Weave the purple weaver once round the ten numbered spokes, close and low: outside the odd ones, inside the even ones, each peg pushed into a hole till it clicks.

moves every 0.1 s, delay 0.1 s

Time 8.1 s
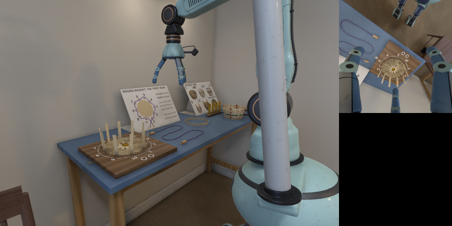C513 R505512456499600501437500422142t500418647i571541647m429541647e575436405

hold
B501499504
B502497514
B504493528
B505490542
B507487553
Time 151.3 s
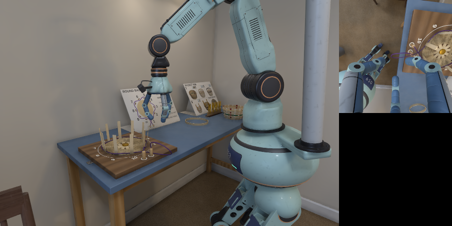C513 R492544425500600500463500593052t500466647i529517646m471517646e560429436

hold
hold
hold
hold
hold
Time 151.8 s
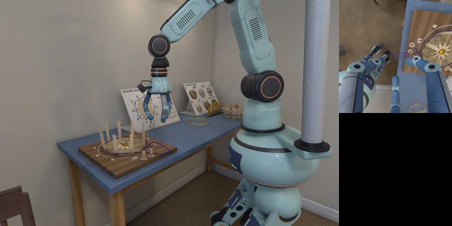C513 R492544425500600500463500593052t500466647i529517646m471517646e560429436

done
